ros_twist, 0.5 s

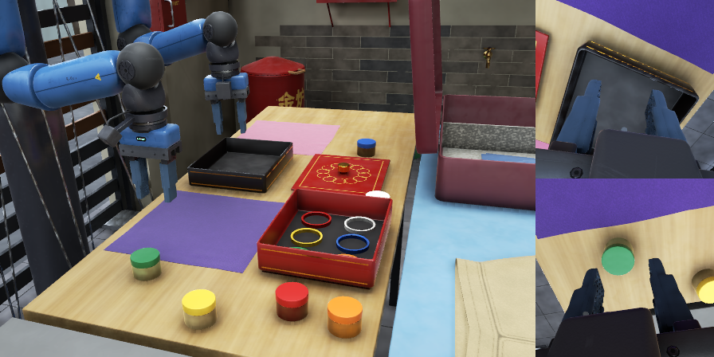R 372 -245 152, -1 0 -100, 100 -1 -1, 45. L 378 95 167, 5 -2 -100, -97 -22 -5, 45. Base. Camera 838 -968 526, -31 87 -39, 95 32 -4

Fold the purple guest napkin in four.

right_twist: {linear: {x: 0.000, y: 0.000, z: 0.000}, angular: {x: 0.00, y: 0.00, z: 0.00}}
right_gripper: {position: 0.046}
left_twist: {linear: {x: -0.003, y: -0.027, z: -0.025}, angular: {x: 0.05, y: 0.09, z: -0.41}}
left_gripper: {position: 0.045}
cmd_vel: {linear: {x: 0.000, y: 0.000}, angular: {z: 0.000}}
